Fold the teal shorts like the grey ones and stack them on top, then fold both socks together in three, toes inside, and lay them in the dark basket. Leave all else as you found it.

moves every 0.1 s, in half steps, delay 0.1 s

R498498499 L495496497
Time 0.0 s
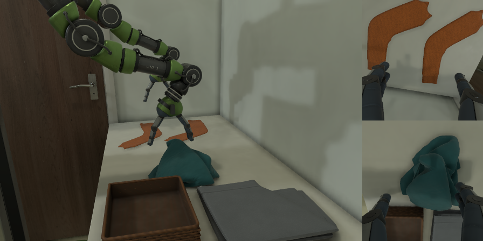C517 R486584475500600500595500530126t500425646i512574647m488574647e426497451 L467572598500600500405500470126t500575645i512426647m488426647e416473571

L492498494501502498500
L485498490502506496500
R496498498 L473500482504510493500
L470498480505514491500
L470500480506512492500
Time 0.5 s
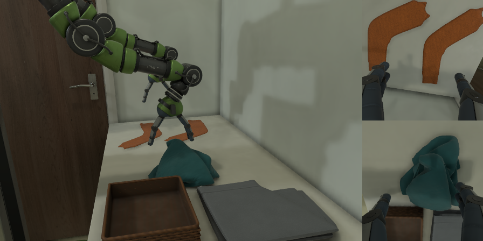C517 R486584475500600500595500530126t500425646i512574647m488574647e427497451 L465573597502600501403503474126t500575645i512426647m488426647e409482568

L477500484505512494500
L483502489505508496500
hold
hold
hold
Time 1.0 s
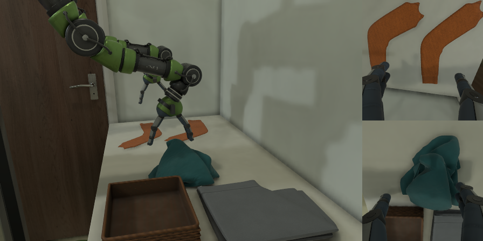C517 R486584475500600500595500530126t500425646i512574647m488574647e427497451 L461573594506600504402507481126t500575645i512426647m488426647e398493562

hold
hold
hold
L494500495502504496500
L488502492503508495500
L484502487505510491500
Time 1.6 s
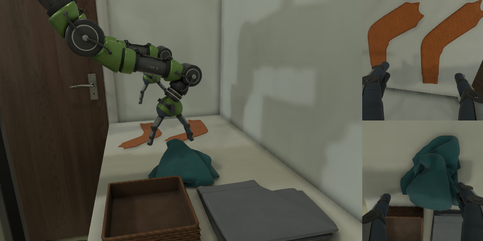C517 R485584475500600500595500530126t500425646i512574647m488574647e426497451 L461573594507600504402508482126t500575645i512426647m488426647e397493561

L482500486505512489500
L479502485505512489500
L477504484506514488500
L475504483506516488500
L473504482507516486500
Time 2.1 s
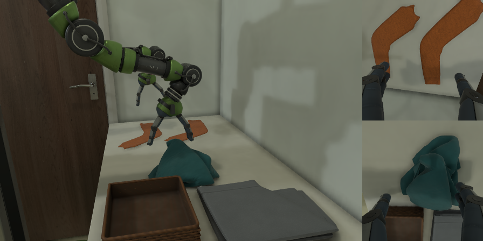C517 R485584475500600500595500530126t500425646i512574647m488574647e426497451 L457574591516598507402517492126t500575645i512426647m488426647e388500556

L470504480508518484500
L466506478509520482500
L463506476509522482500
L460506473509524482500
L456504471511528488500
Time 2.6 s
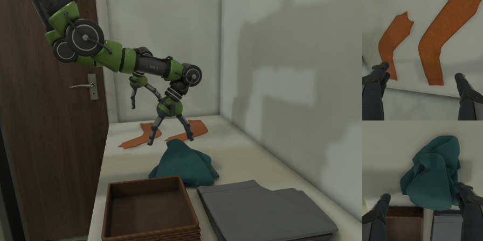C517 R485584475500600500595500530126t500425646i512574647m488574647e427497451 L451575587529595510405529508126t500575645i512426647m488426647e372507549

L452504466510530494500
L450504465510534503500
L447506464508536506500
L446506461509540509500
L442506459509540509500
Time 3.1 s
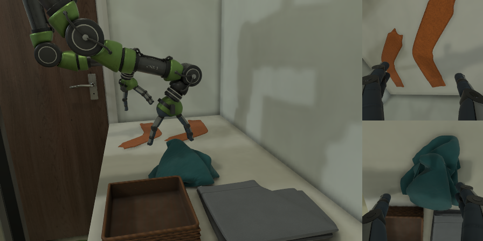C517 R485584475500600500595500530126t500425646i512574647m488574647e427497451 L440577579533594508410529534126t500575645i512426647m488426647e357511542

L441506458509540509500
L439504457509540509500
L437504456508540511500
L437504456508540511500
L439504457509538509500
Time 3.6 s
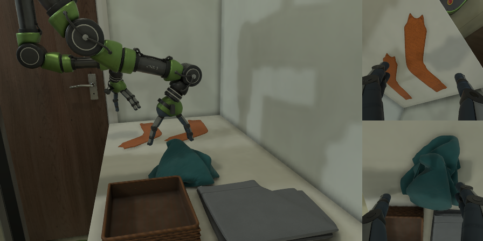C517 R485584475500600500595500530126t500425646i512574647m488574647e427497451 L427578570528596505424519561126t500575645i512426647m488426647e342511538

L441504458509536509500
L442504459509534509500
L441502461507532508500
L445502463505530507500
L449502465506528505500
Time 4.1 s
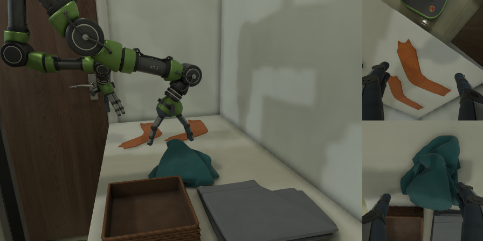C517 R485584475500600500595500530126t500425646i512574647m488574647e427497451 L414579561523597504442510581126t500575645i512426647m488426647e328510537

L452502466506526505500
L456502468506524505500
L460500473504522506500
L464500475504520506500
L465500475503518504500
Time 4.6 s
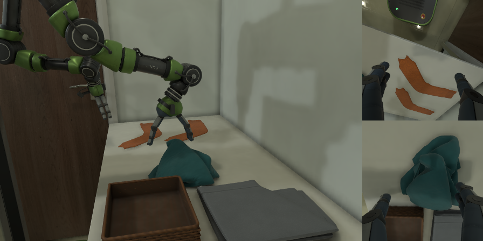C517 R485584475500600500595500530126t500425646i512574647m488574647e427497451 L404579554519598505458504591126t500575645i512426647m488426647e317507540

L467502476503516504500
L469500477503516504500
L472500481503514504500
L480500487
hold
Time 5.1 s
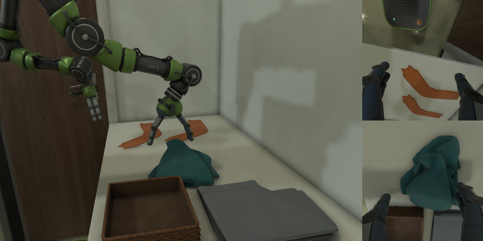C517 R485584475500600500595500530126t500425646i512574647m488574647e427496451 L397580549516599505470500595126t500575645i512426647m488426647e311505545

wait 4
L498498499
L496498498
hold
hold
hold
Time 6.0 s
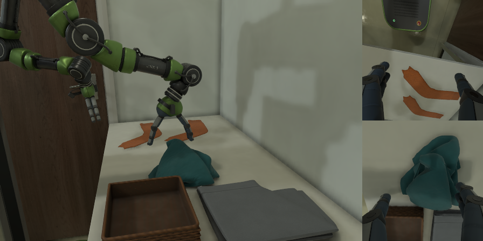C517 R485584475500600500595500530126t500425646i512574647m488574647e427496451 L397580549516599505470500595126t500575645i512426647m488426647e311504546

R498490504504500488500
R498480508508500475500
R491472513510500467500
R486464515511500465500
R477458518511500465500
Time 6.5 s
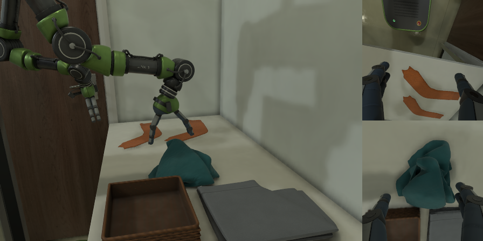C517 R485581477514599504594485530126t500425646i512574647m488574647e418502449 L397580549516599505470500595126t500575645i512426647m488426647e311504546

R471454521512500463500
R461448523512500463500
R457446523510500467500
R465460516507500477500
hold
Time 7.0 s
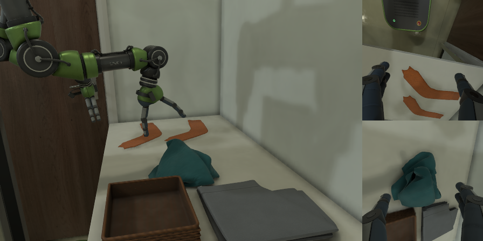C517 R479570482539591512587459527126t500425646i512574647m488574647e397510442 L397580549516599505470500595126t500575645i512426647m488426647e311504546

R495494502
hold
hold
B503499500
B511494500
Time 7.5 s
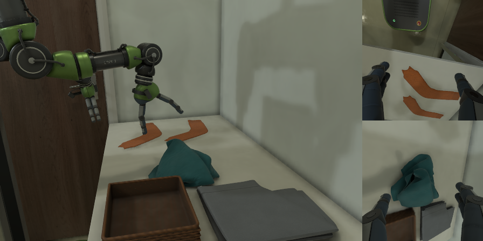C517 R478569483542590513586456527126t500425646i512574647m488574647e393510440 L397580549516599505470500595126t500575645i512426647m488426647e311504546

B523488500
B535482500
B545478500
B552475500
B556473500
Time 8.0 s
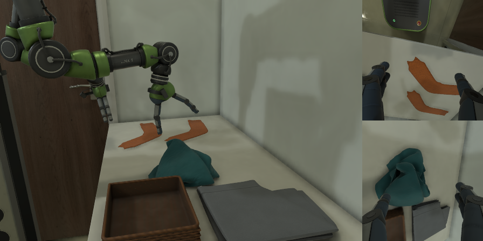C517 R495568479542590513586456527126t500425646i512574647m488574647e408510438 L414579546517598505470501595126t500575645i512426647m488426647e326504544

B556472500
B552474500
B546477500
B539481500
B529485500
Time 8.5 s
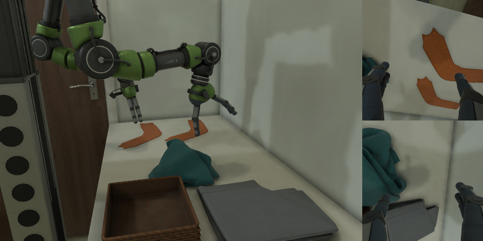C517 R527569474542590513586456527126t500425646i512574647m488574647e438510433 L446580541516599505470500595126t500575645i512426647m488426647e357504539

B517491500
hold
hold
hold
hold
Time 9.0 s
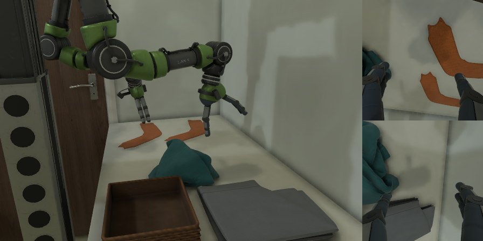C517 R533568473542590513586456527126t500425646i512574647m488574647e447510431 L452579540516599505470500595126t500575645i512426647m488426647e366504538

hold
hold
hold
hold
hold
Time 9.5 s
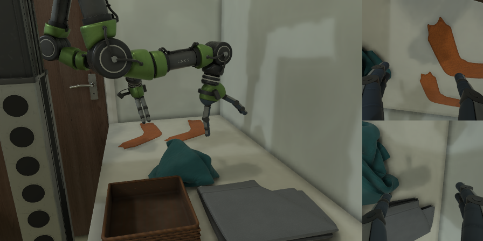C517 R533569473542590513586456527126t500425646i512574647m488574647e448510431 L452580540516599505470500595126t500575645i512426647m488426647e366504537

hold
hold
hold
R505498487t500502501i500499501m500499501 L514500494500498500500t500498501i500502501m500502501
R508496475t500507503i500495502m500495502 L530502490500496500500t500492503i500507502m500507502
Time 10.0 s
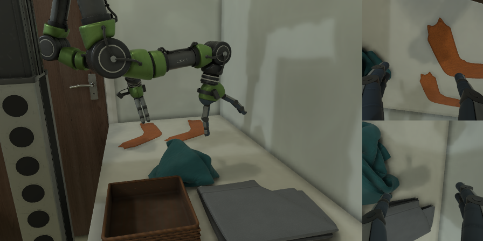C517 R533568474542590513586456527126t500425646i512574647m488574647e448510431 L452580540516599505470500595126t500575645i512426647m488426647e366504537

R510494463t500503501i500498501m500498501 L543502486500494500500t500495500i500505500m500505500
R513494457501500498500t500509503i500493502m500493502 L549502483498492499500
R514492451t500499498i500500499m500500499 L556502479498492499500t500499498i500502499m500502499
R517490446t500504498i500494499m500494499 L562502476497490501500t500495499i500506499m500506499
R519490440499500497500t500500499i500501499m500501499 L573504468497488501500t500495500i500501500m500501500
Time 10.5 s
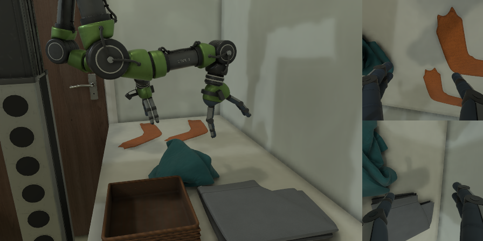C517 R536567465542590514586456527120t500432648i512569648m488569648e447511430 L462580536516599505465501594120t500569646i512432647m488432647e375508536

R522492435499500497500t500509502i500494501m500494501 L580504462497486501500t500490502i500507501m500507501
R524492431500500496500t500503499i500497499m500497499 L587506453498486499500t500495500i500505500m500505500
R523490429t500508499i500491499m500491499 L590506447497486501500t500490499i500511499m500511499
R522490430t500506498i500492499m500492499 L592506439496484503500t500492499i500509499m500509499
R521492432t500509499i500491499m500491499 L590506434495484504500t500490499i500510499m500510499
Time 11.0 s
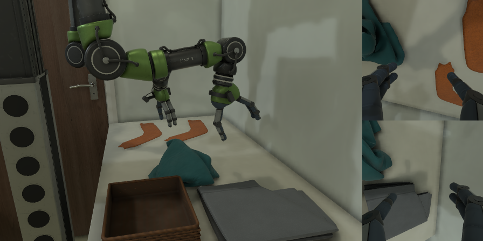C517 R541566450544589514585454527104t500439646i512561647m488561647e447511428 L481582527515599505455502589097t500557646i512443647m488443647e396511531

R521492437t500510499i500490499m500490499 L588506430496486507500t500489500i500512500m500512500
R521492441t500503500i500498500m500498500 L585506427495488509500t500488500i500513500m500513500
R519494449t500513500i500490500m500490500 L578506428495488511500t500488500i500512500m500512500
R517494455t500505500i500494500m500494500 L571506428495490511500t500494500i500505500m500505500
R511496461i500489500m500489500 L560504432495490509500i500503500m500503500
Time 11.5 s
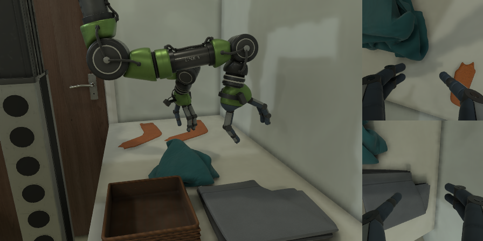C517 R546564437544589514585454527081t500452646i512550647m488550647e450510426 L500584511508600503446502584065t500541646i512459646m488459646e423509523

R510496467t500504500i500495500m500495500 L553504437495492509500t500495500i500505500m500505500
R507496474501500498500t500505500i500495500m500495500 L543504443496492507500
R507496479i500495500m500495500 L537502449496494507500t500495500i500505500m500505500
R504496484t500505500i500495500m500495500 L529502456497494505500t500495500i500505500m500505500
R505498487t500505500i500496500m500496500 L524500463t500495500i500505500m500505500
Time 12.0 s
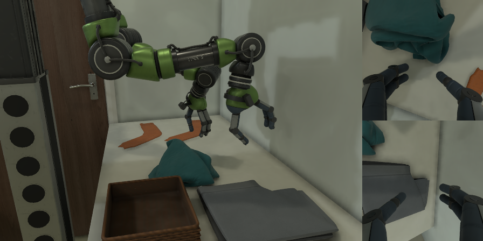C517 R549564430545588515584453526066t500458646i512541647m488541647e452510425 L511585498501600501441500581054t500536646i512465646m488465646e443500513

Rt500514498i500490499m500490499 L515500476496498503500i500502500m500502500
R499498497t500504500i500497500m500497500 Lt500489498i500509499m500509499
Rt500498500i500501500m500501500 Lt500496499i500503500m500503500
Ri500504500m500504500 L496498503500500500500t500501500i500501500m500501500
hold
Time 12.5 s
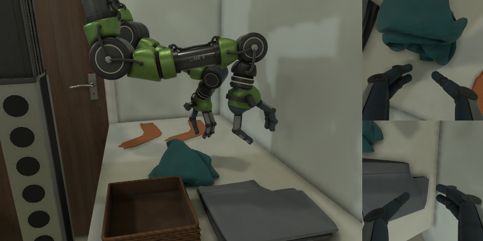C517 R550564428545588514584453526055t500464645i512536647m488536647e453510424 L514585493500600500440500580038t500527645i512472646m488472646e451495510

Ri500501500m500501500
hold
hold
R496496503 L499500502
hold
hold
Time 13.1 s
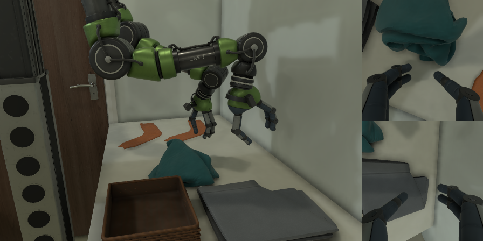C517 R550564429545588514584453526059t500461645i512538646m488538646e453510424 L514585493500600500440500580044t500531645i512470646m488470646e451495509

hold
hold
R497508501e502508501 L497506501e502508501
R497522501e502524501 L497522501e502524501
R497542501e502540501 L497542501e503538499
R497556501e502550501 L497556501e508544497
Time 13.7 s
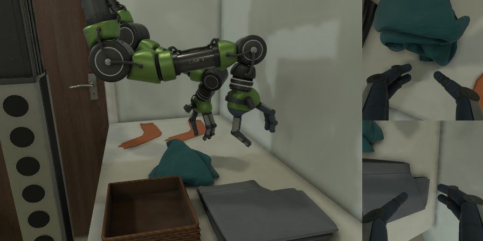C517 R549566429545588514584453526059t500461645i512538646m488538646e453511425 L514588494500600500440500580044t500531645i512470646m488470646e451496509

R499560502e502552501 L499560502e508546497
R497558501e502552501 L499560502e508546497
R497552501e502552501 L499554502e504550500
R496550503e502552501 L497550501e503550499
R496546503e502552501 L496546503e499552502
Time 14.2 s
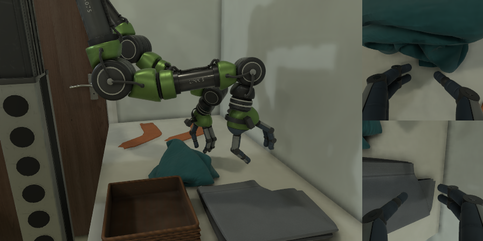C517 R549579429545588514584453526059t500461645i512538646m488538646e452523424 L514601494500600500440500580044t500531645i512470646m488470646e453507509

R497538501e504550500 L497536501e494556504
Re504534500 L497522501e494540504
hold
hold
hold
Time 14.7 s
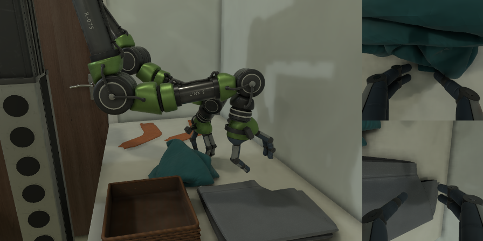C517 R549585429545588514584453526059t500461645i512538646m488538646e453532424 L514607494500600500440500580044t500531645i512470646m488470646e451517510

R496500503
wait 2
L497502501
L496506500
L496510500
L494512499
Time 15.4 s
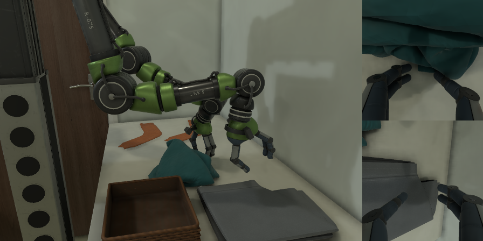C517 R549586429545588514584453526059t500461645i512538646m488538646e453532425 L514608494500600500440500580044t500531645i512470646m488470646e452517509

L496514500
L496512500
L496512500501498498500
L496512500
L496512500
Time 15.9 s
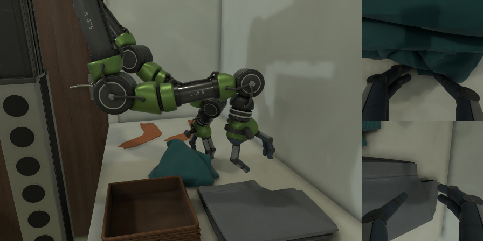C517 R549586429545588514584453526059t500461645i512538646m488538646e453532425 L514611493500600500440500580044t500531645i512470646m488470646e453515508

L497510501
L497510501
L497510501t500501500
L497510501
L496498503
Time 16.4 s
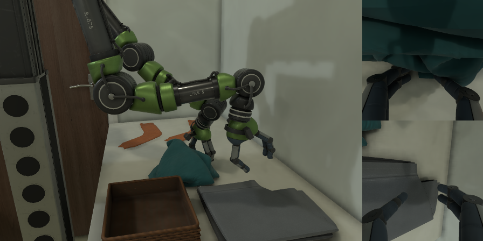C517 R549586429545588514584453526059t500461645i512538646m488538646e453532425 L513613493500600501439499579044t500531645i512470646m488470646e455514507

Lt500501501
L496498503
hold
hold
hold
hold
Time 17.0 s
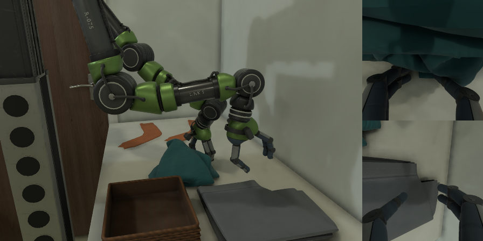C517 R549586429545588514584453526059t500461645i512538646m488538646e453532425 L513613493500600501439499579044t500531645i512470646m488470646e455514508

hold
L497502501
hold
L497502501t500498500i500501500m500501500
Lt500491498i500506499m500506499
L496504503498500499500t500497499i500502500m500502500
Lt500490498i500508499m500508499
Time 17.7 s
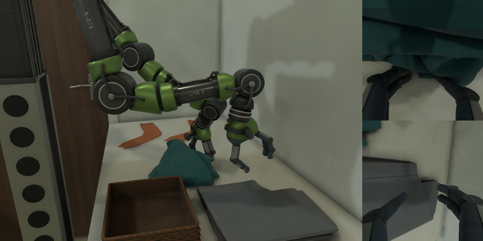C517 R549586429545588514584453526059t500461645i512538646m488538646e453532425 L513613493500600501439499579042t500530645i512471646m488471646e455514507

Lt500501501i500499501m500499501
Lt500494499i500505499m500505499
Lt500503502i500499501m500499501
hold
Lt500500501i500501500m500501500
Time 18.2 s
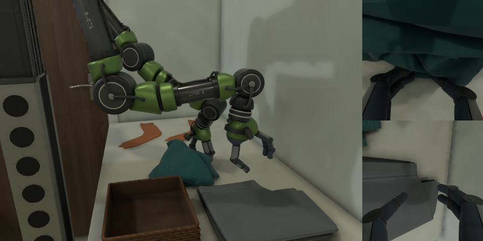C517 R549586429545588514584453526059t500461645i512538646m488538646e453532425 L513613493500600500439500579032t500524644i512475646m488476646e455514507

Lt500489497i500509498m500509498
L496504503t500481493i500517495m500516495
Lt500481493i500516495m500516495
Lt500485494i500514496m500514496
Lt500494499i500507499m500506499
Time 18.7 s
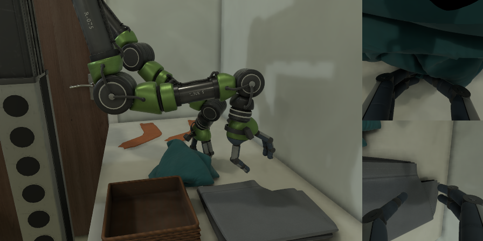C517 R549586429545588514584453526059t500461645i512538646m488538646e453532425 L513614493500600500439500579003t500508639i512488643m488489642e455514507

L497500501t500501503i500503501m500500502
L497502501t500504504i500501501m500497503
Lt500504504i500500501m500496503
L497504501t500504503
L496504503t500504502
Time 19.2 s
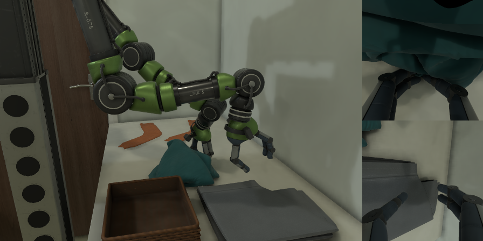C517 R549586429545588514584453526059t500461645i512538646m488538646e453532425 L514614493501600500439500579004t500509642i512487645m488489645e456513507

Lt500505503i500500501
Lm500498501
L495502504t500507503i500498501m500497501
Lt500509503i500496501m500495501
Lt500509503i500495501m500495501
L494504504t500510502i500495500
Lt500510503i500497500
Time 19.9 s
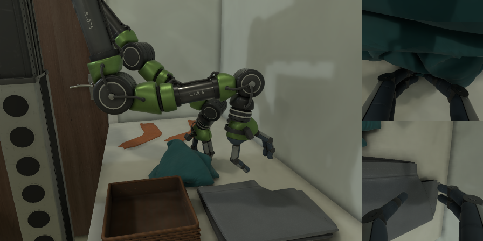C517 R549586429545588514584453526059t500461645i512538646m488538646e453532425 L514614493501600500439500579011t500512643i512485647m488484646e456513507

Lt500505502i500501500m500501500
L494504504t500501501i500503499m500503499
L494504504t500493498i500509497m500508497
Lt500487495i500512495m500512495
L495502502t500481491i500516493m500516493
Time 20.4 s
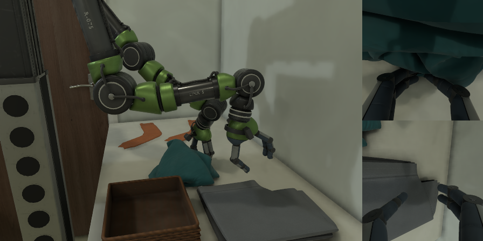C517 R549586429545588514584453526059t500461645i512538646m488538646e453532425 L514614493500600500439500579008t500512643i512487645m488487645e456513507

Lt500483491i500515494m500514494
L497500501t500488494m500510496
L497502501t500491496i500509497m500508497
Lt500493497i500507498m500507498
L496502503t500495499i500505499m500505499
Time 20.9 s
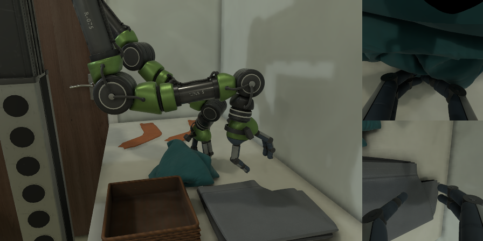C517 R549586429545588514584453526059t500461645i512538646m488538646e453532425 L513614493500600500439500579000t500505640i512493643m488493643e456513507

Lt500496499i500504499m500504499
Lt500498500i500503499m500502500
L496504503t500500501i500501500m500501501
Lt500502502i500500501m500499501
Lt500498500i500503499m500503499
Lt500492497i500508497m500509497
L496502503t500487493i500513494m500514494
Lt500486492i500514493m500514493
